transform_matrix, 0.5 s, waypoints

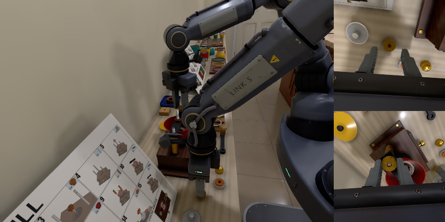R 517 -20 976, 0 0 -100, -85 53 0, 27. L 429 185 853, 0 0 -100, 1 -100 0, 44. Base. Camera 394 531 1285, 26 -83 -50, -96 -25 -9
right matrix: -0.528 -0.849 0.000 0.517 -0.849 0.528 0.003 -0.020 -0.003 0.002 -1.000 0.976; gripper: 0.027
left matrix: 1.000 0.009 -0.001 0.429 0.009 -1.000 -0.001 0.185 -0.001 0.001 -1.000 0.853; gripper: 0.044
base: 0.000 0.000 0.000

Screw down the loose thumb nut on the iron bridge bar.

right matrix: -0.357 -0.934 0.004 0.517 -0.934 0.357 -0.002 -0.021 0.000 -0.005 -1.000 0.976; gripper: 0.042
left matrix: 1.000 0.009 -0.001 0.429 0.009 -1.000 0.000 0.184 -0.001 0.000 -1.000 0.853; gripper: 0.043
